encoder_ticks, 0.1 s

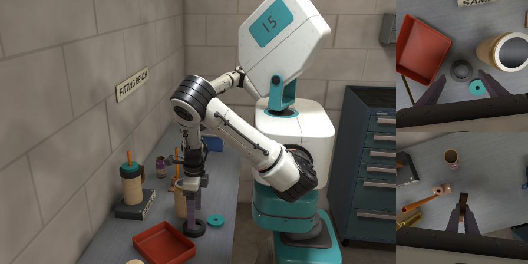R joints 118 61 -114 122 -81 84 83, 388 -263 125, 5 -2 -100, -42 -91 0, 12. L joints 133 8 -135 122 -61 42 83, 326 62 61, 0 0 -100, -1 -100 0, 95. Torso joints 354. Base. Camera 161 956 748, 15 -91 -39, -99 -16 -1
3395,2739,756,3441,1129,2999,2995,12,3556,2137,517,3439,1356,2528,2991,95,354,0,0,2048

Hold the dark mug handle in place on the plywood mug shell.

3422,2786,782,3527,1060,2987,2838,0,3556,2134,511,3441,1352,2521,3003,95,354,0,0,2048
